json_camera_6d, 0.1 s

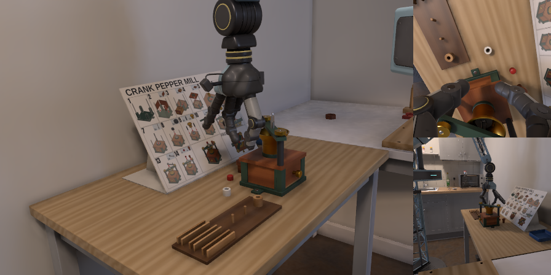R 85 -1 869, 6 96 27, -46 -21 86, 40, tips 0 -32 175, 30 125 157, 0 31 178, -30 122 159. Base. Camera 1212, -6 -96 -28
{"arm": {"position": [0.085, -0.001, 0.869], "rotation": [-0.884, 0.180, -0.432, -0.464, -0.213, 0.860], "gripper": 0.040, "thumb": [0.000, -0.032, 0.175], "index": [0.030, 0.125, 0.157], "middle": [0.000, 0.031, 0.178], "ring": [-0.030, 0.122, 0.159]}, "base": [0.000, 0.000, 0.000]}

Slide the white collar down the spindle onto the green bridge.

{"arm": {"position": [0.065, 0.036, 0.875], "rotation": [-0.632, 0.253, -0.733, -0.773, -0.134, 0.620], "gripper": 0.039, "thumb": [0.000, -0.032, 0.175], "index": [0.030, 0.124, 0.157], "middle": [0.000, 0.031, 0.178], "ring": [-0.030, 0.126, 0.156]}, "base": [0.000, 0.000, 0.000]}
